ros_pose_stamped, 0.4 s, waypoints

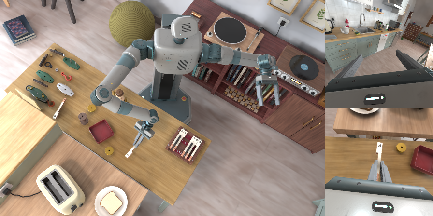R 611 -243 90, 44 -37 -82, -64 -77 0, 11. L 450 535 449, 94 12 -32, 23 -91 35, 128. Base. Camera 1186 -225 1945, -41 8 -91, 0 100 8
right_pose: {position: {x: 0.6105, y: -0.2428, z: 0.0902}, orientation: {x: 0.896, y: -0.325, z: 0.283, w: 0.102}}
right_gripper: {position: 0.0108}
left_pose: {position: {x: 0.4498, y: 0.5352, z: 0.4495}, orientation: {x: 0.786, y: 0.203, z: 0.579, w: 0.073}}
left_gripper: {position: 0.1280}
base: {forward: 0.0000, left: 0.0000, turn_left: 0.000}

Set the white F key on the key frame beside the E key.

right_pose: {position: {x: 0.6063, y: -0.1947, z: 0.0995}, orientation: {x: 0.948, y: -0.101, z: 0.300, w: 0.032}}
right_gripper: {position: 0.0004}
left_pose: {position: {x: 0.4501, y: 0.5351, z: 0.4495}, orientation: {x: 0.786, y: 0.202, z: 0.579, w: 0.073}}
base: {forward: -0.0001, left: 0.0002, turn_left: 0.000}
